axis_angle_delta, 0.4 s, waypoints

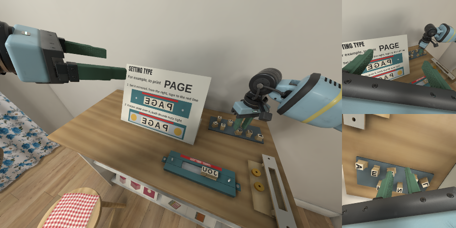R 560 -293 905, 0 -2 -100, -12 99 -2, 27. L 468 141 1196, 63 -71 -31, -77 -63 -11, 110. Base. Camera 214 2 1273, 75 2 -66, 2 -100 0

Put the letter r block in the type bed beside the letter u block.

right position: 2.5 -2.5 -2.4; rotation: -0.01 -0.06 -1.00 9.0
left position: 0.0 0.0 0.0
base: 0.0 0.0 0.0
